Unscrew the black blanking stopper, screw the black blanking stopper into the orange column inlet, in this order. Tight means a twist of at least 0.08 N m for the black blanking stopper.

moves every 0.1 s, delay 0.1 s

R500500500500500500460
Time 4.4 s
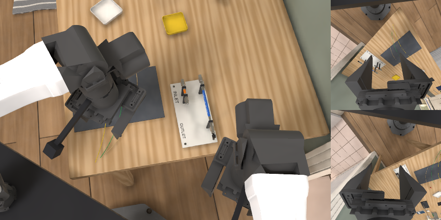C571 R529668259499600501413499550075 L465668298500600501413499550075

R499503503500499502460
R498506508499497506469
R497512514498495512500
R497518520498493518500
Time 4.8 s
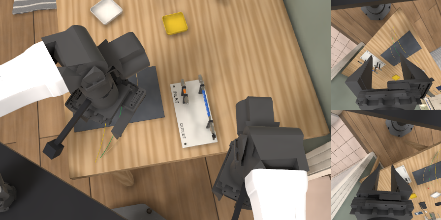C571 R528670262491600499412493547030 L465668298500600501413499550075

R498525528501492525500
R499531537504490532500
R503536542508491535500
R507538542513493536500
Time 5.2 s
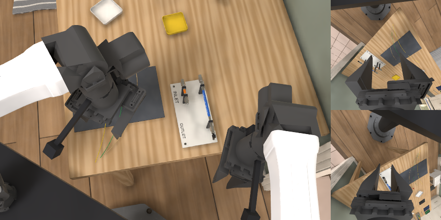C571 R528682275453588500417456534030 L465668298500600501413499550075

R512538540517496535500
R518538538521499533500
R522539535524503531500
R526539530526507529500
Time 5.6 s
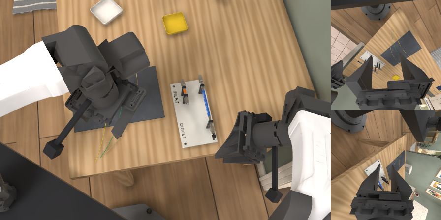C571 R534697289419556519446417514030 L465668298500600501413499550075

R522535526524508524500
R514531521519508518500
R502519515513506511500
R492507511507502505500
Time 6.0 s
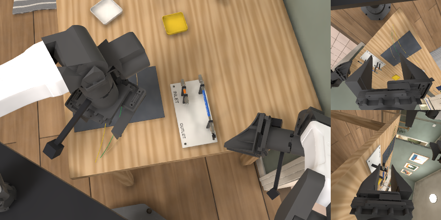C571 R539709298411526538469405493030 L465668298500600501413499550075

R491500506
hold
hold
R499497501
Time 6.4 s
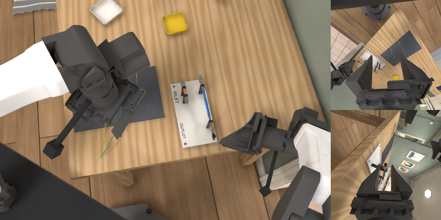C571 R536709299411525538470405492030 L465668298500600501413499550075

hold
R499497501501500500490
R496498502
R491499503
R488499505501500501500
R488499505
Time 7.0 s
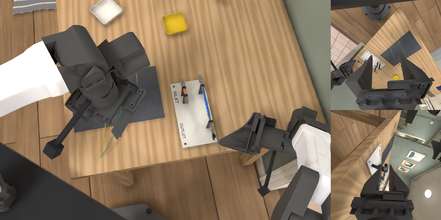C571 R534710300411524538470405492020 L465668298500600501413499550075

R489499504
R491499503
R493498503
R495498503500499501500
